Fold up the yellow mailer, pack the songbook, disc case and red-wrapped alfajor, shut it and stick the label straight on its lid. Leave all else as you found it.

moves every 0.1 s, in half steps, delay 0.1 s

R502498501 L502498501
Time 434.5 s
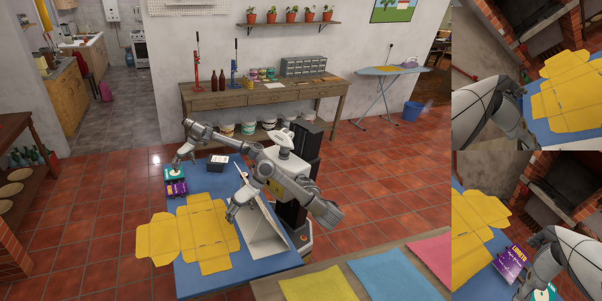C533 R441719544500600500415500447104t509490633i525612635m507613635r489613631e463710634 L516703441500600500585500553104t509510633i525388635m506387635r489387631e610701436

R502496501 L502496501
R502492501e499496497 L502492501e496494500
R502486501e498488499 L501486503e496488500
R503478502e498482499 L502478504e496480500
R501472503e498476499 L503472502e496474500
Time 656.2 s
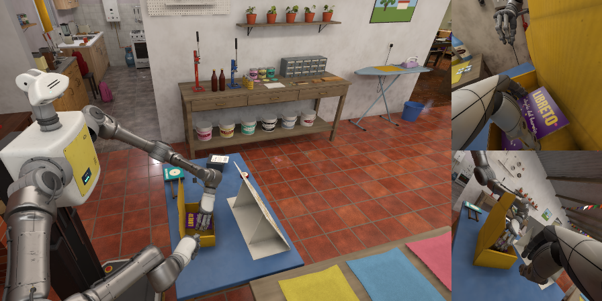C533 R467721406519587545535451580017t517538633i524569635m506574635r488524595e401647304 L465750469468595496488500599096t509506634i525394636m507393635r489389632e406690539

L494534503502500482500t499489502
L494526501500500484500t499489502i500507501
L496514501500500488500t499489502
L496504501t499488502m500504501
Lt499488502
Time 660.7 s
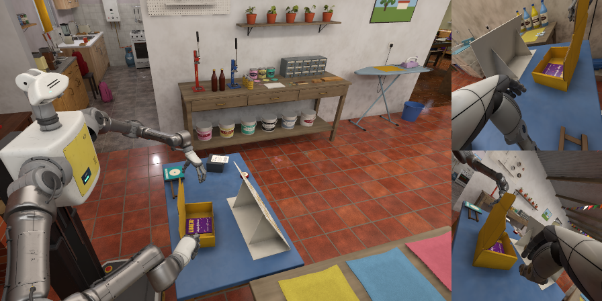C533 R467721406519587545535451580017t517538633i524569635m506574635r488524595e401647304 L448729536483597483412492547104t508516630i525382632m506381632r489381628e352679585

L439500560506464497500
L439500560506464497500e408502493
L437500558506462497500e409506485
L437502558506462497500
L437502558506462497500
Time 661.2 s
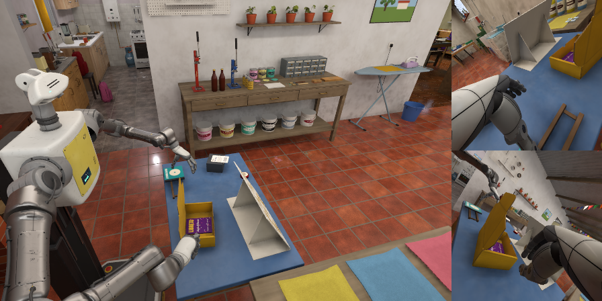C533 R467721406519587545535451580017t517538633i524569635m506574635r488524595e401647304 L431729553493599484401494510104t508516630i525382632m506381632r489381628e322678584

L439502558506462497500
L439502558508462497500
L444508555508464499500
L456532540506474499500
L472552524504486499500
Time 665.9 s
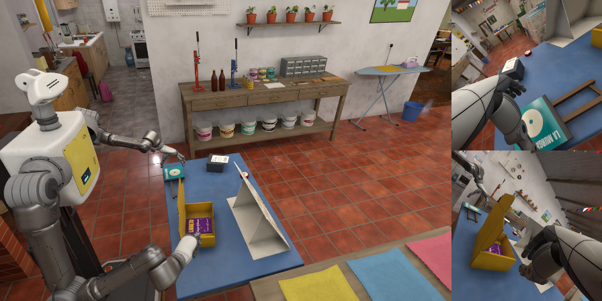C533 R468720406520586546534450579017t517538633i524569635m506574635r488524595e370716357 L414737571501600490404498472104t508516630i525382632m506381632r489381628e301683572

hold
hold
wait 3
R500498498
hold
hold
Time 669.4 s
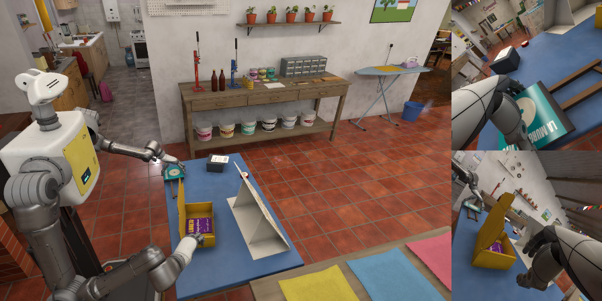C533 R468721406520587546535450580044t514520634i525581635m506581635r488582631e370716357 L413755573501599490404498471104t508521627i525380630m506381632r489381628e302690566

Lt500492503i500507503
Lt500488504i500509503m500502499
R501494504504496501500 L500486498t500490503
R510484518508490501500 L500464498t499492503m500504501r500501500
R514476528510486501500 L516448488498500500500t499492502
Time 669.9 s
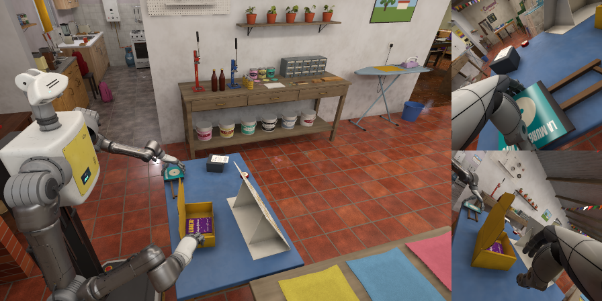C533 R468720407519586548533449579044t514520634i525581635m506581635r488582631e372716356 L413754573501599490404498471104t508518628i525381631m507380631r489380627e301689567

R516474532512484502500 L543444470496502499500t499492502
R516474532512482504500 L565446455494502497500t499491502r500499500
R516474532512482504500 L576450446492504497500t499492502
R514474532512482504500 L581454443490504499500t499492502i499507503r500501500
R514474532514484502500 L583454441490502499500t499492502
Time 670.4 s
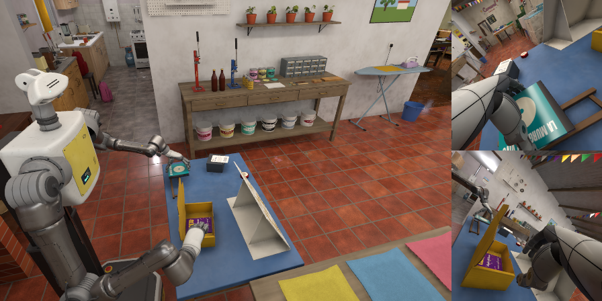C533 R472713417508581558522442578044t514520634i525581635m506581635r488582631e385713358 L428741563502599485404498473104t508518629i525381631m507381632r489379627e316692571

R516472532514484502500 L583454441490502497500t499492502i499508503r500501500
R516472532512484502500 L581454441490502497500t499492502r500499500
R516474532512484504500 L581454443492502499500t499492502
R514476532512484504500 L581454443492504499500t499492502
R514474532512482502500 L581454441490504497500t499493502r500501500
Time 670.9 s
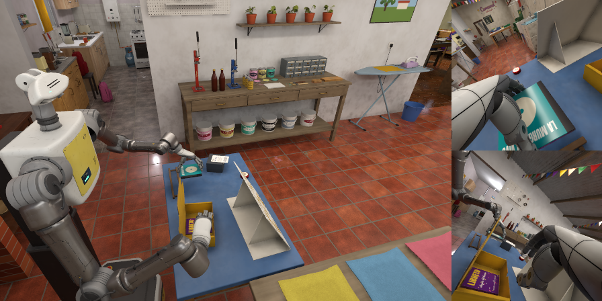C533 R476707425498575566513434574044t514520634i525581635m506581635r488582631e395711361 L448730549503597478403497475104t508518629i525381631m507381632r489379627e336697570

R516472532512482502500 L578456436490502497500t499493502
R516472532512484502500 L570458429490502497500t499492502
R514474532512484502500 L559464421486504496500t499492502
R514474532512484504500 L548472414484504496500t499492502
R514474532512484504500 L537478410482504496500t499492502
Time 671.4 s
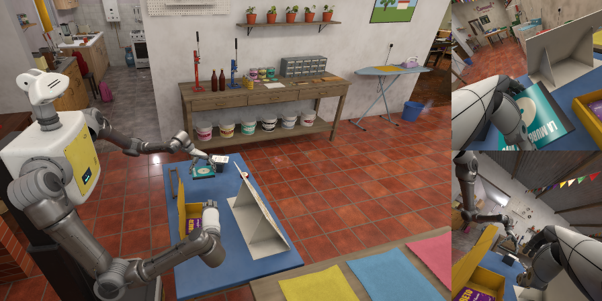C533 R481700435484566573503426567044t514520634i525581635m506581635r488582631e409705368 L469719528504594467402496479104t508518629i525381631m507381632r489380627e363700562

R513476534512484502500 L527482407480506495500t499492502
R513480534512484502500 L519486406480506495500t499492502
R511484534510486501500 L517488403481506493500t499492502
R509488534510486501500 L516490403480504495500t499492502
R507498533508490501500 L516490403480504495500t499492502
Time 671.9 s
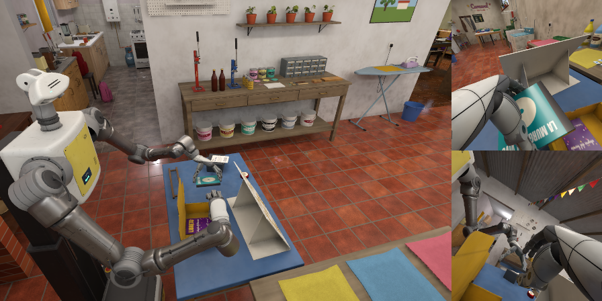C533 R484694445472558576495420559044t514520634i525581635m506581635r488582631e420699376 L476716503505587451401497484104t508518629i525381631m507381632r489380627e372706549

R504510533504494503500 L516490403480506495500t499492502
R497520534 L516490403480506495500t499492502
R495524534 L514490403480506495500t499492502
R495520523 L511490423484504496500t499492502
R496510512 L503494462t499492502
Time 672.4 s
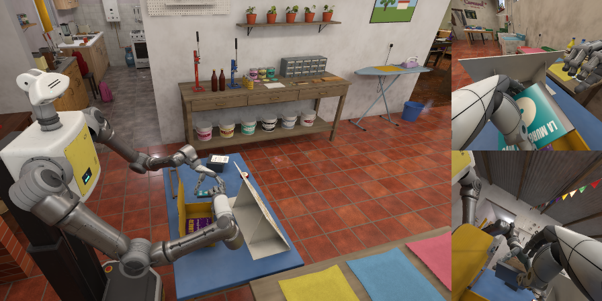C533 R485698453468555577494418557044t514520634i525581635m506581635r488582631e422698382 L481713479505578438401498489104t508518629i525381631m507381632r489380627e376710537

Lt499492502
Lt499492502
Lt499492502
Lt499492502
R496500501 Lt499492502
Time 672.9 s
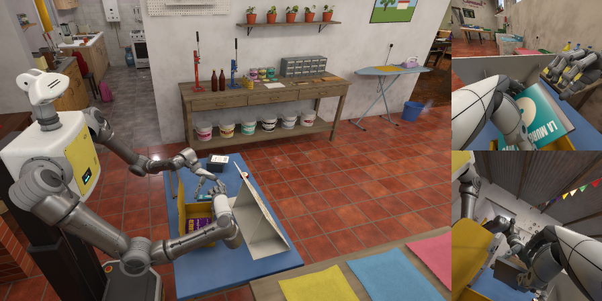C533 R485699455468556577494418557044t514520634i525581635m506581635r488582631e422698383 L481713474505576435401498490104t508518629i525381631m507381632r489380627e377710534

R493510519e504496499 Lt499492502
R489522537e506494497 Lt499492502
R490526541e508494503 Lt499493502
R491524533e507494505 Lt499493502
R493512519e508494503 Lt499492502
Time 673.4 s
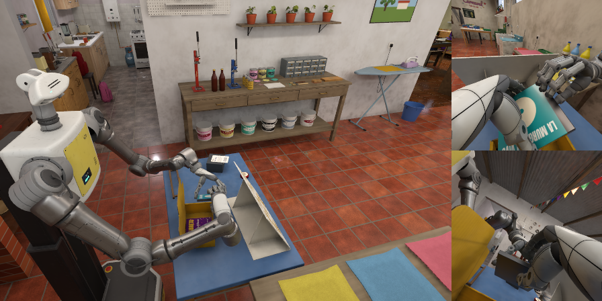C533 R483705462468555577494418557044t514520634i525581635m506581635r488582631e422698382 L481713474505576435401498490104t508518629i525381631m507381632r489380627e377711534

Lt499492502
R498498500 Lt499492502
Lt499492502
Rt500503500i500498500m500499500r500499500 Lt499492502
Rt501506500i500495500m500496500r500496500 Lt499492502
Ri500495500 Lt499493502
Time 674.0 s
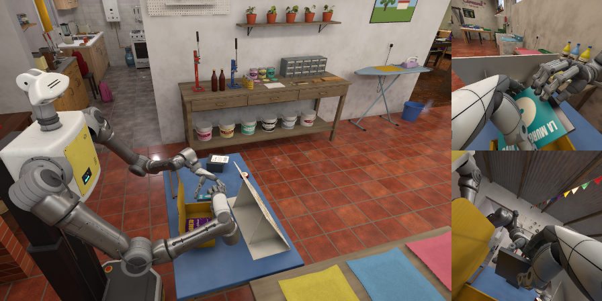C533 R483705463468556577494418557040t514523634i525578635m506580635r488581631e422698382 L481713474505576435401498490104t508518629i525381631m507381632r489380627e377710534

Rt501505500i500495500m500496500r500496500 Lt499493502
Rt501504500i500495500m500496500r500496500 Lt499492502
Rt501504500i500495500m500496500r500496500 Lt499492502
Rt501504500i500495500m500496500r500496500 Lt499492502
Rt501504500i500495500m501496500r500496500 Lt499492502
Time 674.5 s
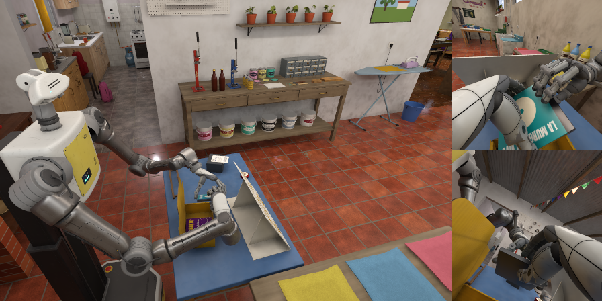C533 R483705463468556577494418557026t515530634i525570635m506573635r488574631e422698382 L481713474505576435401498490104t508518629i525381631m507381632r489380627e377710534

Rt501504500i500495500m501496500r500496500 Lt499493502
Rt501504500i500495500m500496500r500496500 Lt499493502
Rt501504500i500495500m500496500r500496500 Lt499492502
Rt501504500i500495500m500496500r500496500 Lt499492502
Rt501504500i500494500m500496500r500496500 Lt499492502
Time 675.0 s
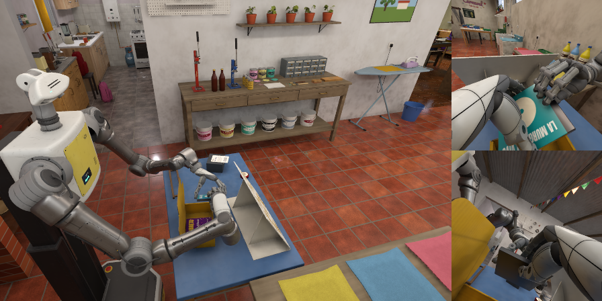C533 R483705463468556577494418557013t516536634i525562636m507567635r489567631e422698382 L481713474505576435401498490104t508518629i525381631m507381632r489380627e377710534

Rt501504500i500494500m500496500r500496500 Lt499493502i500508503
Rt500499500i500497500m500496500r500496500 Lt499493502
Ri500500499m500496500r500496500 Lt499492502
Rm500496500r500496500 Lt499492502
Rm500495500r500496500 Lt499492502
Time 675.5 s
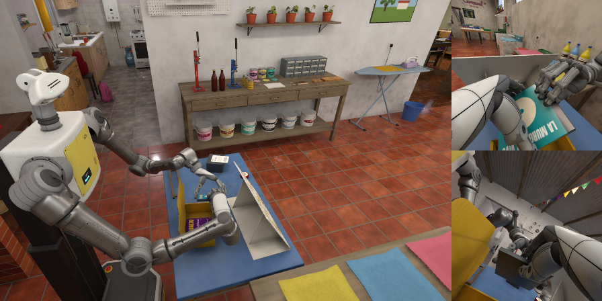C533 R483705463468556577494418557009t516535635i525560635m507561635r489561631e422698382 L481713474505576435401498490104t508518629i525381631m507381632r489380627e377710534

Rm500495500r500496500 Lt499493502
Rt501504499i499499500m500500499r500495500 Lt499493502
Rt501512497i499495499m500500499 Lt499492502
Rt502518494i498492497m499498498r500498499 Lt499492502
Rt502519494i499492497m499496498r500496498 Lt499492502
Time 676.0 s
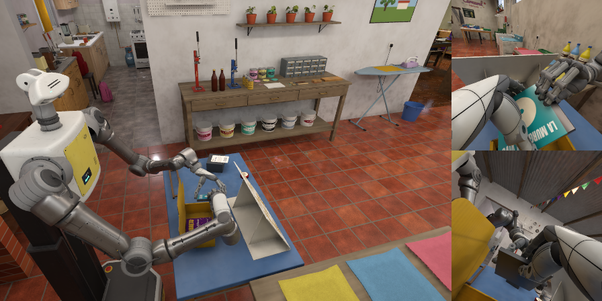C533 R483705463468556577494418557006t516537634i524558635m507559635r488558632e422698382 L481713474505576435401498490104t508518629i525381631m507381632r489380627e377710534

Rt502518494i499492497m500495498 Lt499492502
Rt501517495m500495498 Lt499492502
Rt501517494 Lt499492502
Rt501517494 Lt499493502
Rt501517494 Lt499493502
Rt501517494 Lt499492502
Rt501517494 Lt499492502
R496498501t501517494 Lt499492502
Rt501517494 Lt499492502
Rt501517494 Lt499492502
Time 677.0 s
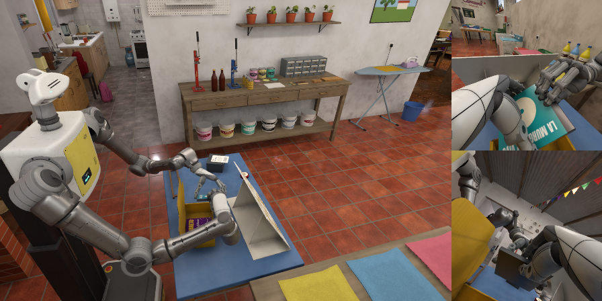C533 R483705463468556577494418557005t516537634i525558635m506559635r488558632e422698382 L481713474505576435401498490104t508518629i525381632m507381632r489380627e377710534

Rt501517494 Lt499492502
Rt501517494 Lt499492502
Rt501517495 Lt500496501i500504501m500502500
Rt501517495 Lt500499500i500500501m500500501
Rt501517495 Lt500501500i500499500m500499500r500499500
Rt501517494 Lt500501499i500500499m500499499r500499499
Rt501517494i498491496 Lt500501499i500497498r500498499
Rt501517494 L498498500t500501499i500494496m500498498r500498498
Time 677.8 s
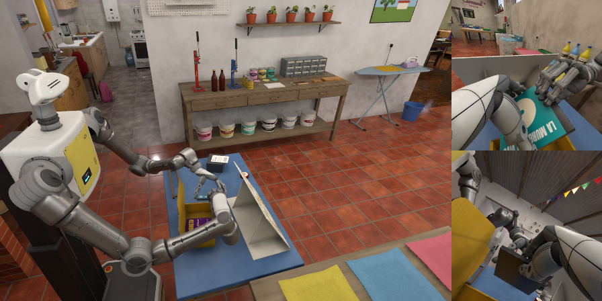C533 R483705463468556577494418557005t516537634i525559635m506558635r488557631e422698382 L481713474505576435401498490104t508520628i525381632m507380632r489379626e377710534

Rt500517495m500496499 Lt499505498i500490493m500495496r500495496
Rt500516494 Lt499507498i500490492m500494496r500494496
Rt500516494 Lt499504499i500494494
Rt500517494 Lt500501500i500500499r500499500
Rt500516495 Lt500498500
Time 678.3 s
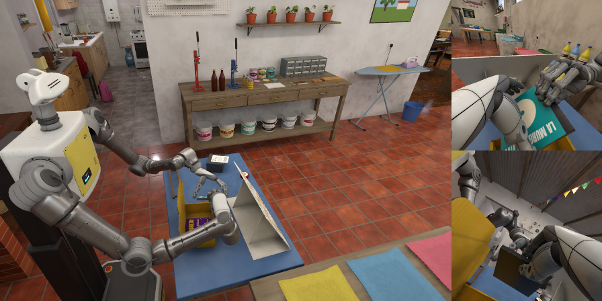C533 R483705463468556577494418557005t516537634i525559635m507558635r488557631e422698382 L481713474505576435401498490104t507526626i525371625m507373627r489372622e377710534

Rt500516495 L498496502
Rt500516495 L497490508t500499500
Rt500517495 L496482514
Rt500517495 L494470525
Rt500516495r501496498 L493456539
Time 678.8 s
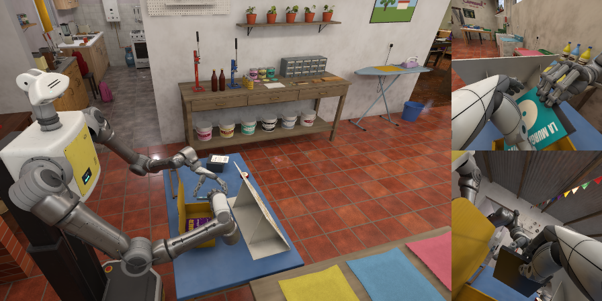C533 R483705463468556577494418557005t516537634i525559635m507558635r488557631e422698382 L481710476505576435401498490104t507523626i525373626m507373627r489373622e378709536

Rt500516494 L489460549503506494500
Rt500516494 L483476548508514485500
R490500501498500498500t500516494r500497499 L478492545511522479500
R475506503492500497500t500516495m500496498 L476502545513524478500
R465512503488500498500t500516495 L476504545513524478500
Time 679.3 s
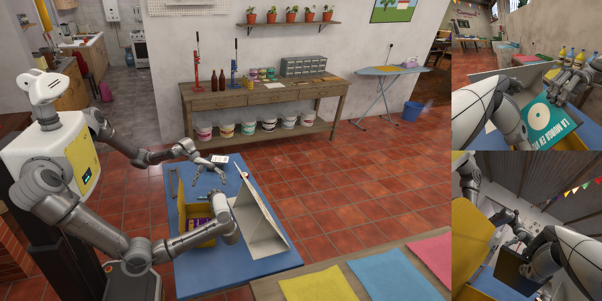C533 R482706464468557576493419558005t516537634i525559635m507558635r489557631e420699382 L478704488507579439400510501104t507524626i525373626m507373627r489373622e373705550

R463512503488500498500t500516495r500496498 L474506543513524478500
R464512501488500498500t500516495 L474506543511524477500
R463514503488500498500t500516495 L476506545513524478500
R465516501490500501500t500517495r500497499 L476504545513524478500
R470516500494500499500t500517495 L474504545513524478500
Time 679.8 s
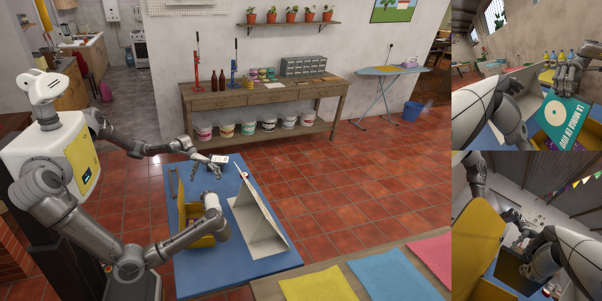C533 R472711464469566569492426567005t516537634i525559635m507558635r489557631e414704378 L472706501512584448408529525104t507524626i525373626m507373627r489373622e363698566

R472516498496500499500t499516495 L474506543511524477500
R474518498t499516495 L476506543513524478500
R480514497t499516495r500496498 L476508545513524478500
R490506497t499516495 L474506543513524478500
Rt499516495 L474506543513524478500
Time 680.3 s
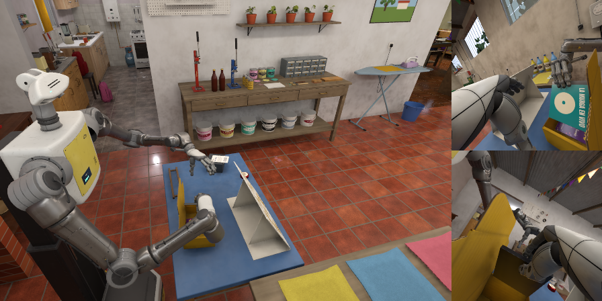C533 R467715464469568567492428569005t516537634i525559635m507558635r489557631e409707377 L465709513519587454424542548104t507524626i525373626m507373627r489373622e354687579

Rt499516495 L474508545513524478500
Rt499516495r500497499 L474506545513524478500
Rt499516495 L474504543513524478500
Rt499516495 L479504531510518483500
Rt499516495r500496498 L490502515505510493500
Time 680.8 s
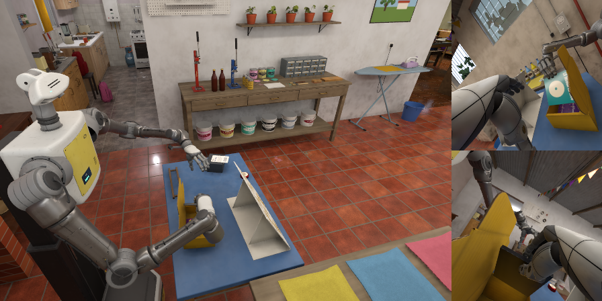C533 R467715464469568567492428569005t516537634i525559635m507558635r489557631e409707377 L459711526529587460446549568104t507524626i525373626m507373627r489373622e348680585

Rt499516495
Rt499516495
Rt499516495
Rt499516495
Rt499516495
Rt499516495 L497496495
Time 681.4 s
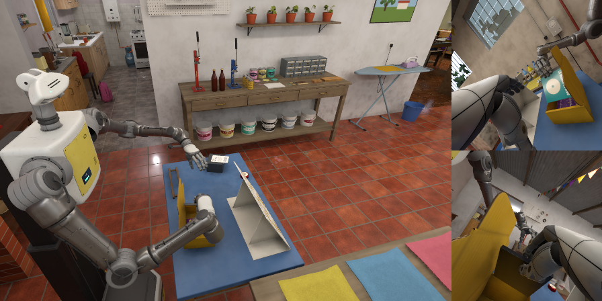C533 R467715464469568567492428569005t516537634i525559635m507558635r489557631e409706377 L459711527529587460448549570104t507524626i525373626m507373627r489373622e348680585

R499496496t499516495
Rt499516495
Rt499516495
Rt499516495
R498502498t499516495 Lt500498501i500502502m500503502r500501501
R496514497t499516495 Lt501494502i500506504m500506504r500504503
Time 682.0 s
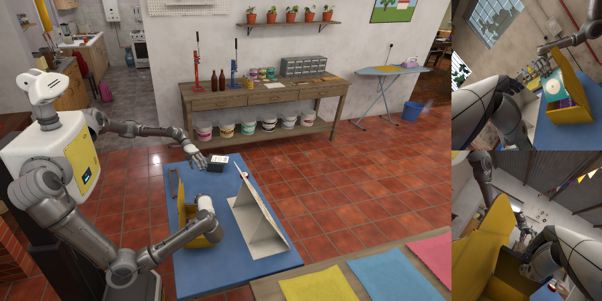C533 R467715464469568567492428569005t516537634i525559635m507558635r489557631e409706376 L459711526529587460448549570104t507523626i525374627m507374627r489373623e348680585

R496528497t499516495 Lt501491504i500509505m500509505r500508506
R496538499t499516495 Lt501490505i500511506m500510506r500510506
R496544501t499516495 Lt501492505i500511506m500511505r500511506
R494544501t499516495 Lt500497502i500511504m500511503r500511503
R494544503t499516495 Lt500502499i500511502m500511501r500511502
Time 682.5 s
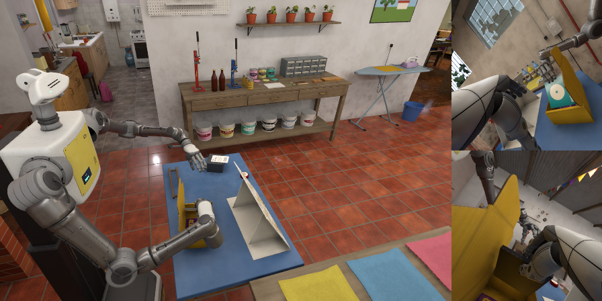C533 R466726465469567567493428569005t516537634i525559635m507558635r489557631e408708378 L459711526529587460448549570104t509512632i525389635m507390635r489388631e348680585

R492544503t499516495 Lt500501499i500506500m500505500r500506500
R492542503t498516495e508496503 Lt500497501i500503500m500505500r500505500
R494536501t498516495e513492494 Lt501493502i500503500r500504500
R499526496t498516495e515492494 Lt501490502m500503500
R499520490504500501500t498516495e510496499 Lt501492501r500502500
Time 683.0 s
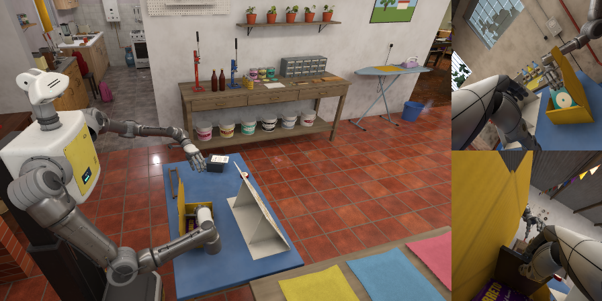C533 R465736466469567567492428569005t516537634i524559635m507558635r489556631e409707378 L459711526529587460448549570092t509506634i525398636m506398635r489397631e348680585

R501516482508500501500t498517494r500497499 Lt501495500
R501518480510500501500t498517494i499492497r500498499 Li500499500
R501518480508500501500t498517494 Lt500496501i500502500m500502500
R500518484t498517494 Lt500499500i500500499m500501500
R500514488502500500500t498518494 Lt500497500i501500500
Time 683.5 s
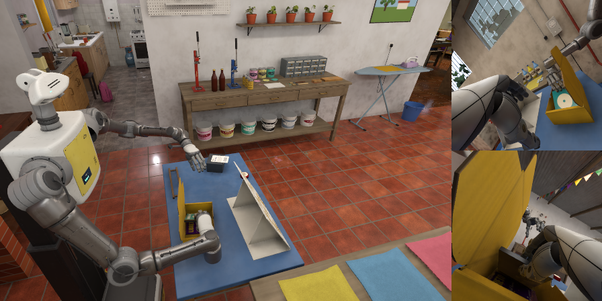C533 R465741461469563571493423564006t516536635i525558635m507558635r488557631e409707379 L459711526529587460448549570084t510499634i524400635m506400635r489398631e348680585

R499508492t499518494 Lt500493500i500502500m500501500
Rt499518494 Lt500500499i500500501m500499500
Rt499518494i499494498 Lt500502500i500499500
Rt499518494
Rt499514496i499495498m500498499r500498499
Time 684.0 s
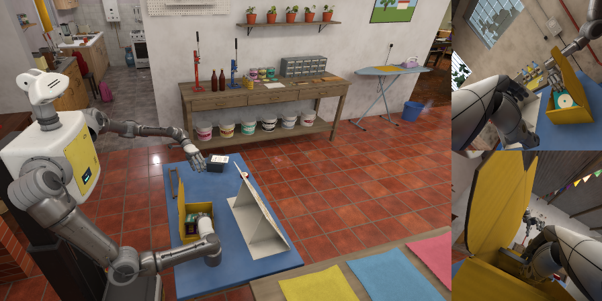C533 R466742461469562572493423563006t516536635i525557635m507558635r488557631e409707379 L459711526529587460448549570084t511499634i525399636m506399635r489398631e348680585

R496498497496500499500t499505499i499498500m500499500r500499500
R495500495492500499500t500499500i500501500m500501500r500501500
R495502495488500498500
R497504494486500498500i500502500m500501500r500501500
R499508494486500498500t500500499i500502500m500501500r500501500
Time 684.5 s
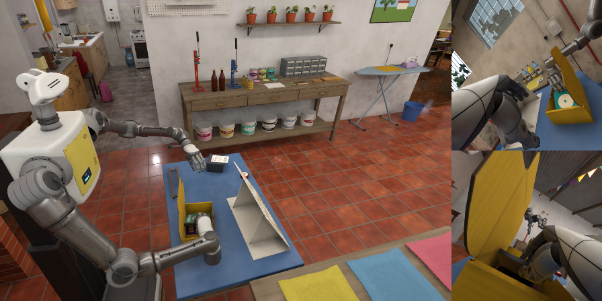C533 R465743460469568567492428569010t516533635i525559635m507559635r488558631e409707377 L459711526529587460448549570084t510499634i525398636m506399635r489398631e348680585

R499510494486500498500t500498499i500503500m500503500r500503500
R499510496480500499500t499496499i500508500m500510500r500507500
R499512496474500498500t499493499i500511500m500513500r500515500
R499514496470500496500t498490499i500513500m500513500r500515500
R499516496468500496500t498487499i500513500m500511500r500512500
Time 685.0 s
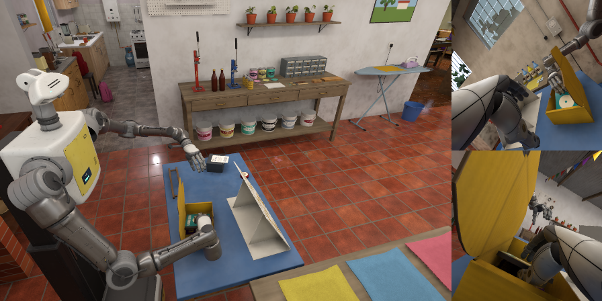C533 R465747459470579554491441581027t515527634i525569635m507571635r488570631e409706375 L459711526529587460448549570084t510499634i525398636m506399635r489398631e348680585

R498516498470500496500t498486499i500512501m500510501r500511500
R498516500474500496500t498489500i500511501m500510501r500511500
R498516500478500497500t499492500
R498512500482500498500
R498508502484500498500t500502501
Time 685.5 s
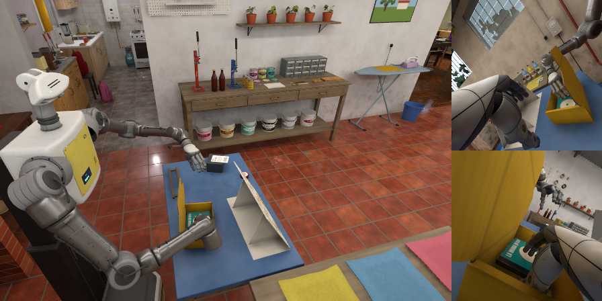C533 R465753458473591532490464593060t512509633i525586636m507586636r488587631e412705374 L459711527529587460448549570084t510499634i525398636m506399635r489398631e348680585

R498506502486500498500t501506501
R498504500488500498500
R498502500490500499500t501505500
Rt501504500
Rt500501500m499501500
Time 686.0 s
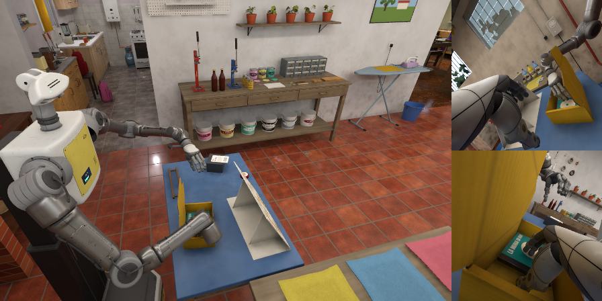C533 R465754458474594523489474596053t513516634i525586636m507586636r488587631e413704375 L459711526529587460448549570084t510499634i525398636m506399635r489398631e348680585

hold
Rt500499500
R498494498m499500500 L502498500500498500500
R498472502 L519504521501486506500
R497446504 L537508541502472512500
R498428498m501500500 L545510553502466514500
